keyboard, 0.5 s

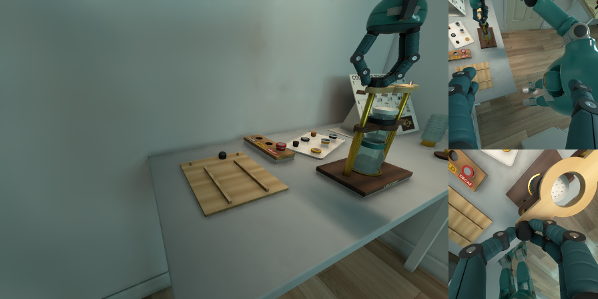R 332 22 428, 0 100 0, 96 0 -29, 15, tips 0 -17 145, 12 16 146, -12 16 146. L -125 -331 164, 69 72 -6, 9 -17 -98, 126, tips 0 75 145, 12 -74 147, -12 -74 147. Base. Head -9 24. Camera 1051, 0 41 91, 100 0 0

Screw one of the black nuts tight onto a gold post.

R> f1 e9 x15 thumb 0 5 -3 index 0 -4 -2 middle 0 -4 -2
